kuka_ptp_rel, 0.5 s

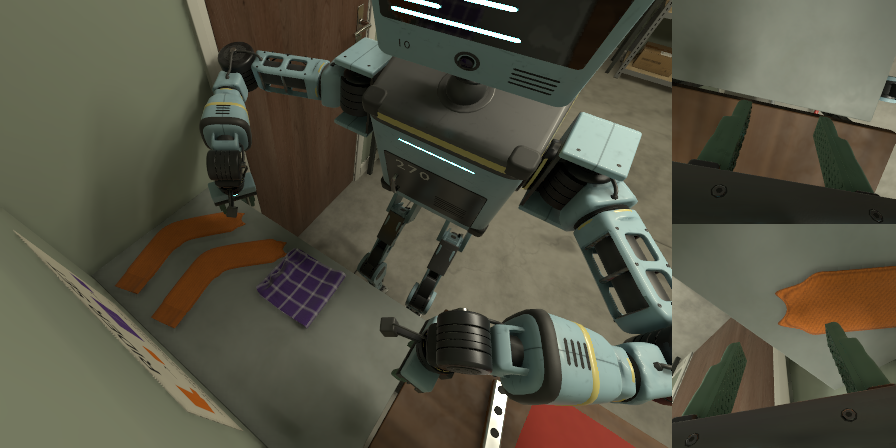R joints 113 78 -103 120 -102 91 -17, 372 -438 886, -11 -21 -97, 86 -50 1, 68. L joints 109 43 -82 107 -87 85 -26, 482 156 968, 0 -21 -98, -100 -1 1, 53. Torso joints 430. Base. Camera 694 129 1617, -48 -34 -81, -59 81 2

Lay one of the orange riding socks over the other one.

R: PTP_REL {A1 -1.04, A2 2.48, A3 1.04, A4 -3.95, A5 0.01, A6 -1.99, A7 7.79}
